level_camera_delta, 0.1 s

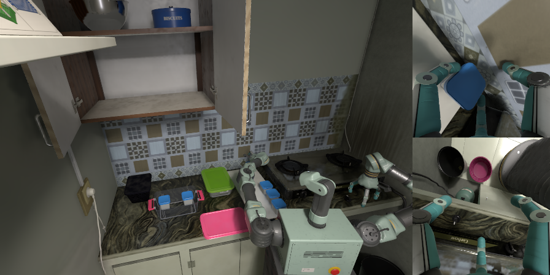R 838 851 928, 0 100 0, -100 0 4, 118, tips 0 -67 147, 58 34 146, -58 34 146. L 314 918 1458, -18 57 81, -12 -82 55, 86, tips 0 52 147, 44 -25 147, -44 -25 147. Base. Camera 1864, -2 43 90, 100 4 0

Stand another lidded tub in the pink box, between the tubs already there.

R500500500500500500499t500500500i500500500m500500500 L500496499500500500480t500488498i485508497m514508497 B500500500
